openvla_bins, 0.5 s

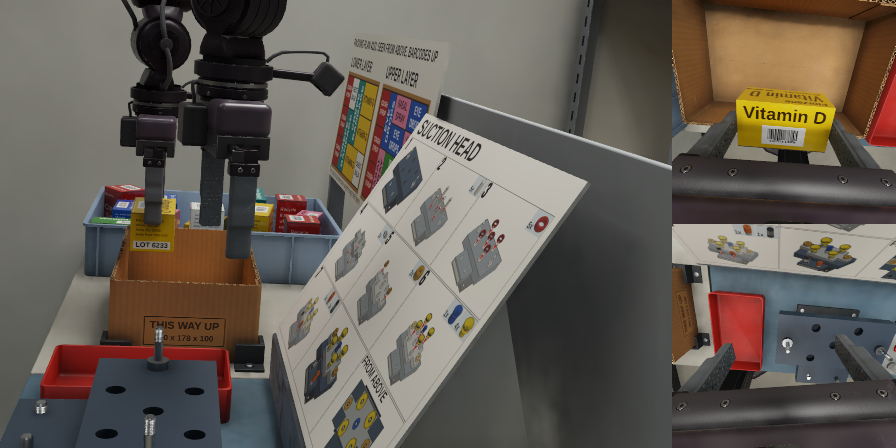R -104 4 817, -9 97 22, 33 24 -91, 110. L -236 -24 1147, -8 97 23, 16 24 -96, 96. Base. Camera 409, 9 -97 -22

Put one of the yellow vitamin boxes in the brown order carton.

128 128 128 128 128 128 255 127 131 115 129 126 128 211 128 128 128
